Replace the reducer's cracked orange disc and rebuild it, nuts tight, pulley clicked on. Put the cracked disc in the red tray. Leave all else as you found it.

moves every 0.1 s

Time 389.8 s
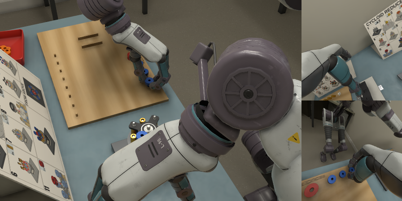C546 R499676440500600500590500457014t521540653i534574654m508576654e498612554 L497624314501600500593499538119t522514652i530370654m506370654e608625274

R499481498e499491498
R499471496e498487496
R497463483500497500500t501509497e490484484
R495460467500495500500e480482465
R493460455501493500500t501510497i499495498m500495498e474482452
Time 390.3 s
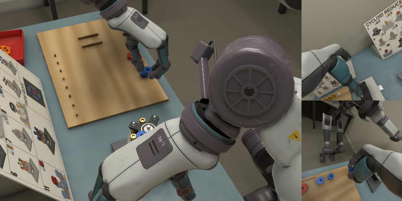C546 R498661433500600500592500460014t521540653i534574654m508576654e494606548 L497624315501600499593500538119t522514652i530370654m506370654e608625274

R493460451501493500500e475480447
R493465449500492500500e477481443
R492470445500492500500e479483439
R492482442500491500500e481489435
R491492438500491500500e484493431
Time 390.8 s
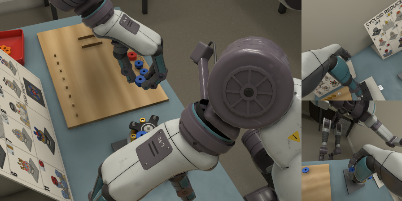C546 R494643403500600500597500476014t521540653i534574654m508576654e483597517 L497624314501600499593500538119t522514652i530370654m506370654e608625274

R491501440500491501500e488499434
R492506446499492501500e492502440
R495512465499495501500e496505462
R497517485e498507483
R499514498
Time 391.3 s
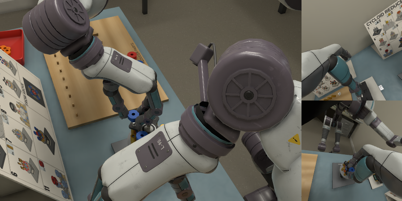C546 R491648383500600501599500485014t521540653i534574654m508576654e479598491 L497624314501600500593499538119t522514652i530370654m506370654e608625274

hold
hold
hold
R500502500499500500500
R499504501498500499500
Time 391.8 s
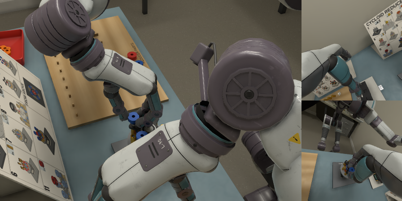C546 R491649383500600500599500485014t521540653i534574654m508576654e479599492 L497624314501600500593500538119t522514652i530370654m506370654e608625274

R499506502
R500505502498504499500
R501503501499519500500e502499524
R501502501500536500500
R501500501499546500500e508488548
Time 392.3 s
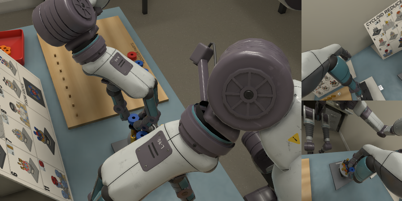C546 R491651384500600498588499452014t521541652i534574654m508576654e479600501 L497624314501600500593500538119t522514652i530370654m506370654e608625274

R501501501499548500500
R501500500499547500500e513478544
R501500500498545500500
R501500500498540500500e514470527
R501500500498536500500
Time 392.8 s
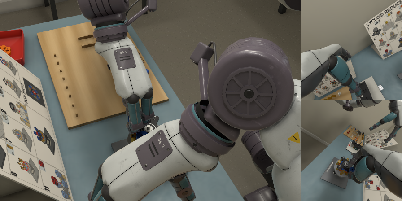C546 R492651384498600498528499404014t520541652i534573654m509576654e485588520 L497624314501600500593500538119t522514652i530370654m506370654e608625274

R501500499499533500500e513464509
R501500499499532500500
R501500499499531500500e510471499
R501500499500530501500e502492498
R501500499501531501500e495509493
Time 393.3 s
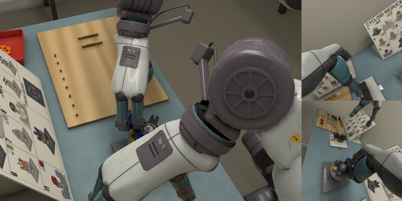C546 R492651384498600499472499404014t520541652i534573654m508576654e490574522 L497624314501600500593500538119t522514652i530370654m506370654e608625274

R501500498500535501500e489522490
R501500498500538501500e486526482
R501500498500542501500
R501500498500546501500
R501500498501548501500e495483448
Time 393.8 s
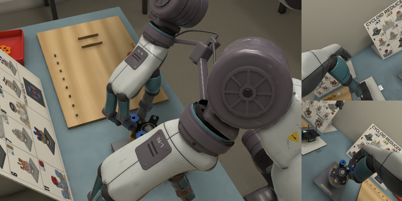C546 R492651383499600499415498448014t520541652i534573654m508576654e485581511 L497624314501600500593499538119t522514652i530370654m506370654e608625274

R500500498502549501500e498479440
R500500498502549501500e501480436
R500500498502545501500t504510498i499496499m500494498e504480442
R500499499502529501500
R501499499502512501500
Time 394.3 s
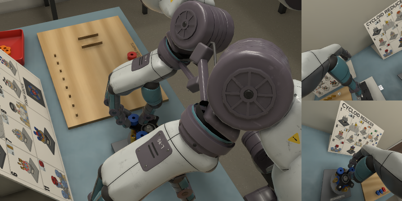C546 R492651383499600501401499514014t520541653i534574654m509576654e485572486 L497624314501600500593499538119t522514652i530370654m506370654e608625274

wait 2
Rt502507498i499496499m500495498
R500500499t500502500i500499500m500498500
Rt499500500i500501500m500501500
Rt500499500
Ri500501500m500501500
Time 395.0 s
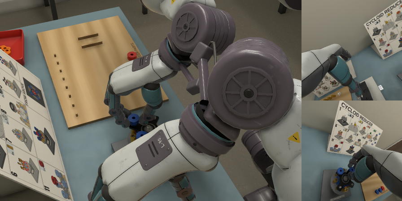C546 R492651383499600502401498515017t520540653i534575654m508578655e485572484 L497624314501600500593500538119t522514652i530370654m506370654e608625274

Rt501499500i500501500m500501500
Rt501497500i500503500m500503500
Rt501494500i500507500m500507500
Rm501507499
Rt501495500m501503500
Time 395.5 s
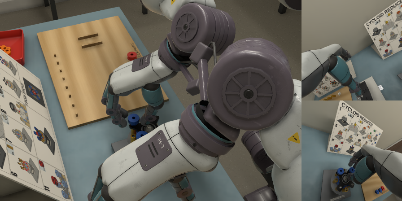C546 R492651383499600502401498515027t520536653i534582654m509585654e485572484 L497624314501600500593499538119t522514652i530370654m506370654e608625274

Rt501495501m500499500
Rt501495501
R500499500500500501500t501495501m500499500
R499497501500500507500t502496500
R499495501500500513500e506486489
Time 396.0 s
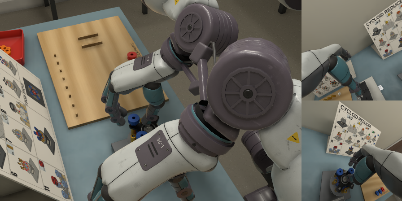C546 R491651383495600502401495515032t521531653i534583654m509583654e486571483 L497624314501600500593499538119t522514652i530370654m506370654e608625274

R500495501501500517500t501498500
R500496499502499518500t501500500
R495498491502495512500t500502500
R486500485501491505500t499503500
R479500489500489500500e499500513
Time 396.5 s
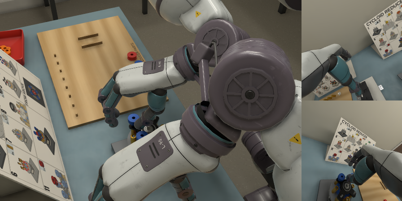C546 R487649379472596502404472506033t522530653i534583654m509583654e488566476 L497624314501600500593500538119t522514652i530370654m506370654e608625274

R477500499499488500500t499503500e498501526
R482500510499487500500t499504500e498501537
R490501519499487500500
R501500521500488500500t496501500
R511501519500488499500t495498500e497512537
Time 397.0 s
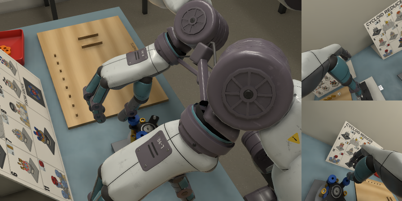C546 R482648385473596496405472486024t523539653i534583654m509583654e488567493 L497624314501600500593500538119t522514652i530370654m506370654e608625274

R520502510500487499500t495495500e494521528
R523502499499487499500t497493501
R520502487500487500500t500491501
R513501478500488500500t503491502
R502501475500488500500t507494501
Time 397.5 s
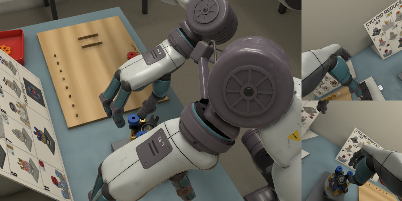C546 R490648382474596491410472467034t514529653i534583654m509583654e486572499 L497624315501600500593500538119t522514652i530370654m506370654e608625274

R490502478499488499500t508500501e499504504
R480501488499488499500t506504500
R478500499499488499500t503505500
R482500511499488500500t500505499
R489501519499487500500t496505499
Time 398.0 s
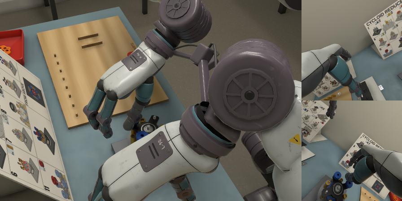C546 R482649377477596485420472447028t528535653i534583654m509583654e486576506 L497624314501600500593500538119t522514652i530370654m506370654e608625274

R501501522499487499500t493501499e507509544
R512502520499487499500t493496501e508506537
R521502510499487500500t494492501e506503524
R525502500500487500500t498490502
R522501488500488499500t501490502
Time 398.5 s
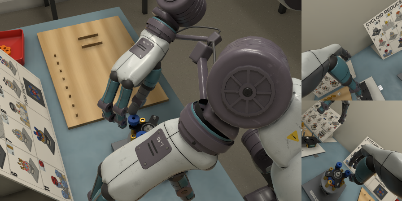C546 R490649383480596480434472430029t515533652i534583654m509583654e489578522 L497624315501600500593500538119t522514652i530370654m506370654e608625274

R514501478500488499500t506492502
R502502475500488499500t508498501
R490501478500488499500t507503500e498500494
R482501488499487499500t503506500e501501506
R479500499499487500500t500507499e504501515
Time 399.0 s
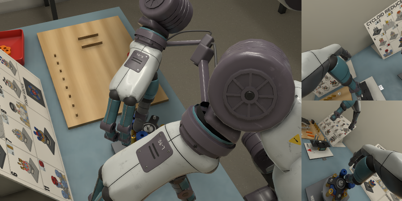C546 R489649373486596478449473418034t526528654i534583654m509583654e488578518 L497624314501600500593499538119t522514652i530370654m506370654e608625274

R482500512499488500500t497505499
R489501520499488499500t494502500e508508532
R500501522499487499500t492497501e507515534
R511501520499487499500t494493502e507512528
R521501511499488500500t497489502e506502516
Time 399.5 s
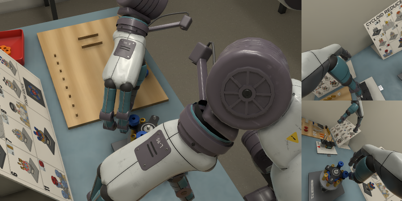C546 R487649382491596474469472409023t517540652i534583654m509583654e491581531 L496624314501600500593499538119t522514652i530370654m506370654e608625274

R526501501500488500500t501488502
R524502488500487499500t505489502
R515502479500487499500t509495501e493498480
R502502476500488499500t507502500e490505479
R491501479500488499500t504507499e492503481
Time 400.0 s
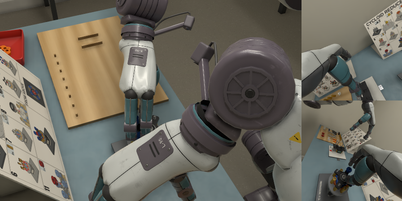C546 R495649375496596473488473404039t523523654i534583654m509583654e490579526 L497624314501600500593500538119t522514652i530370654m506370654e608625274

R482500489499488499500t501508499
R478500500499488499500t497508499
R480500512499488500500t493504500
R488502521499487500500t493499500
R501502524499487499500t494495501e501531521
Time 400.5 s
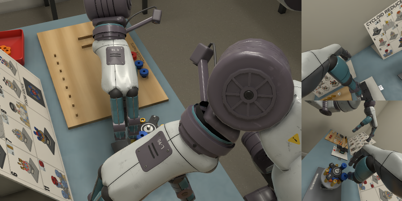C546 R487649378503596473511472404023t521540652i534583654m509583654e488589528 L497624314501600500593499538119t522514652i530370654m506370654e608625274

R512502521500487499500t497492501 Le498501501
R522501511500488499500t500491502
R526502501500488499500t504493501
R522501489500488499500t507497501e492510483
R514501481500488499500t507503500e489509474 Le500500500
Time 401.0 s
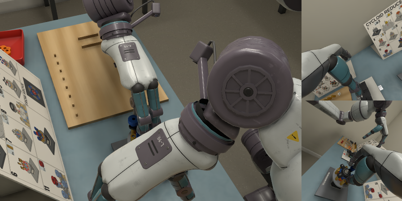C546 R497650380508596474531473409039t521524654i534583654m509583654e487598530 L497624315501600500593500538119t522514652i530370654m506370654e608626274

R502500477500488499500t504507500e488512470
R491499480500487500500t500509499
R482502490500487500500t495509499
R477502500499487499500t492504499
R480502512499488499500t492499500
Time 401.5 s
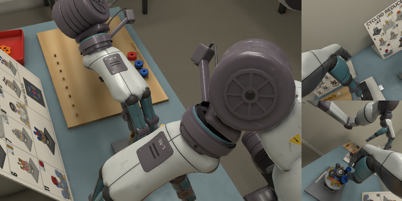C546 R492649374514596477550473418023t523540652i534583654m509583654e482605518 L497624314501600500593499538119t522514652i530370654m506370654e608626274

R489501520500488500500t495495501e500512503
R502500523500488500500t498494501e502505508
R513500521500488499500t501493501
R521500512501488499500t504495501
R525500502501488500500t507499500
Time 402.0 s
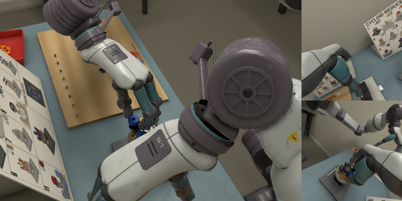C546 R496650384519596480567473431036t518526654i534583654m509583654e482610520 L496624315501600500593499538119t522514652i530370654m506370654e608626274

R522500489501488500500t507504500
R514500481500487499500t504507499e492501468
R501500478500487499500t500508499
R491499480500489500500
R491498485500493500500t494502500
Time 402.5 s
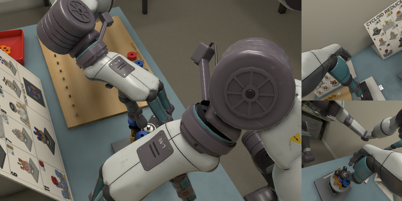C546 R499649376522596485580473446026t525537652i534583654m509583654e479611506 L497624314501600500593500538119t522514652i530370654m506370654e608626274

R496496491t495498500
R500492498t497498500
R498489505501500502500t498498500
R487494518505500508500e502481508
R477501528510500515500t500498500e504470513
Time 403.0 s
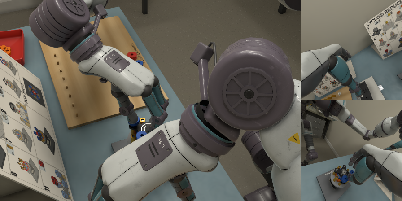C546 R494647379516598490582481446029t521534653i534583654m509583654e479608504 L497624314501600500593500538119t522514652i530370654m506370654e608626274

R483504521511500516500
R495504508509500513500
R501503499505500508500
hold
hold
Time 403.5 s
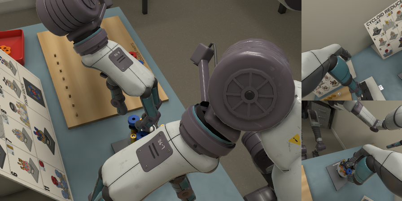C546 R491648383500600500583500445030t521532653i534583654m509583654e480599504 L497624314501600500593499538119t522514652i530370654m506370654e608626274

hold
hold
hold
hold
R500501500
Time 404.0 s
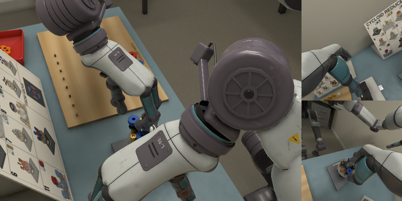C546 R491648383500600500583500445030t521532653i534583654m509583654e480599504 L497624314501600500593500538119t522514652i530370654m506370654e608626274

hold
R500501500
R501501500501500500500
hold
R500500500
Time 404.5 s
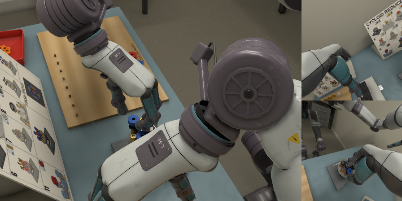C546 R491649383500600501583501445030t521532653i534583654m509583654e480599504 L497624314501600500593500538119t522514652i530370654m506370654e608626274

hold
R500502500
R500506501499501500500
R500508501
R500508501
R500507500
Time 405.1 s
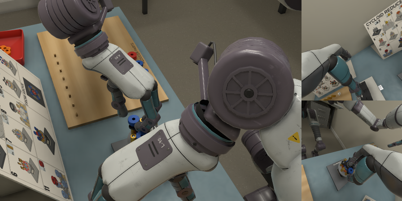C546 R491651384500600499583500444029t521532653i534583654m509582653e480600505 L497624314501600500593500538119t522514652i530370654m506370654e608626274

hold
Rt501501500i500499500m500501501
R499503499501500500500t501504500i500495500m500498501
Rm500498501
Rt500503500i500495500m499497501
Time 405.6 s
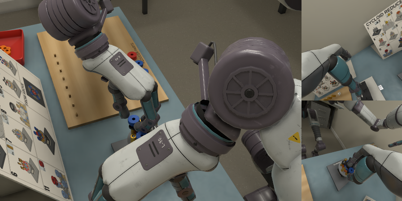C546 R491651384500600499583499444022t522536653i534578654m510579654e480601505 L497624314501600500593500538119t522514652i530370654m506370654e608626274

Rt500503501i500495500m499496501
Ri500495500
Rt500504500i500495500m500495500
Rt500501500i500495500m500501500
Rt500505499i499498499m500498499
Rt501513497i498495498m499494498
Rt502520493i498492496m499491496
Rt502521493i498490497m499489496
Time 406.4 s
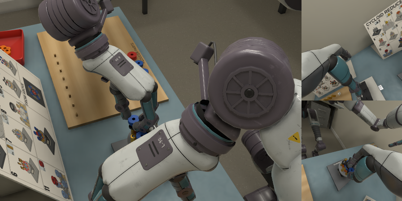C546 R491651384500600499583500444015t522539653i534573655m509576655e480601505 L497624314501600500593500538119t522514652i530370654m506370654e608626274

Rt501521493i498489496
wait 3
R499502499501518500500e504490516
R499502499501535500500
R499502500500544501500e511477537
R498503499500544501500t506521493i498492497
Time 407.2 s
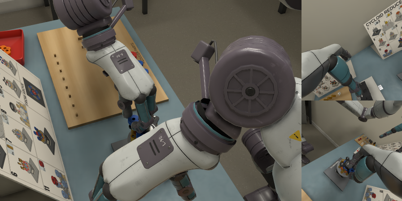C546 R492651384500600500556499417013t517540653i534571654m511577655e482596515 L497624315501600500593500538119t522514652i530370654m506370654e608625274

R498503498500542500500e513467523
R498503498500539500500t509521493
R498502498500536501500t510521494m498488495e513460507
R498501499500534501500
R498501499500533500500t513522494e506481500
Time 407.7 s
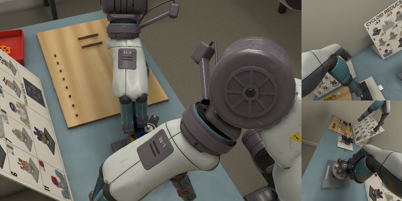C546 R493652384500600500493500400013t514540652i534569653m509577655e489578522 L497624314501600500593500538119t522514652i530370654m506370654e608626274

R497501499500534500500e498505498
R496501500500536501500t507521493i499497499m499485494e492521494
R495501500500538501500e491517486
R495501500501542501500t502518494m499483493e493499474
R496500501501544501500e496484465
